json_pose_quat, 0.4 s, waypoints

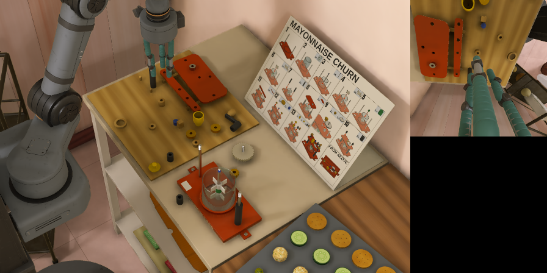R 515 187 978, -1 -1 -100, -61 -79 1, 36. Base. Camera -110 -977 2265, 35 53 -77, 83 -55 0
{"arm": {"position": [0.515, 0.187, 0.978], "rotation": [0.007, 0.947, -0.323, -0.002], "gripper": 0.036}, "base": [0.000, 0.000, 0.000]}

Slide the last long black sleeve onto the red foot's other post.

{"arm": {"position": [0.527, 0.270, 0.943], "rotation": [0.002, 0.947, -0.322, -0.001]}}
